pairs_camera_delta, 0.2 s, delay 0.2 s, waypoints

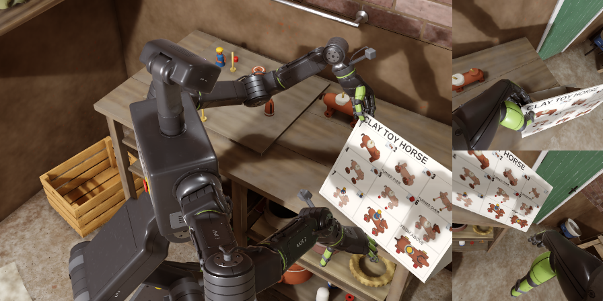R 295 262 1386, 3 71 70, 95 -23 19, 96, tips 15 -12 123, 21 106 124, 4 106 125, -13 107 122, -28 104 102. L 412 -95 1665, 7 100 -5, -71 1 -70, 12, tips 16 -35 122, 21 -61 124, 4 -64 124, -12 -65 122, -28 -67 109. Base. Camera 1359, -3 -72 -70

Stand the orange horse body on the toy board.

R: position x=+0 y=-1 z=+0 rotation rx=-0.1 ry=+0.1 rz=-0.1 | L: position x=+1 y=+5 z=+0 rotation rx=+0.5 ry=+0.1 rz=+0.0 grip=+9 thumb thumb_x=-1 thumb_y=+8 thumb_z=+2 index index_x=+0 index_y=-5 index_z=+1 middle middle_x=+0 middle_y=-1 middle_z=+0 ring ring_x=+0 ring_y=+0 ring_z=+0 little little_x=+0 little_y=+1 little_z=+0 | base forward=+0 left=+0 turn_left=+0.0
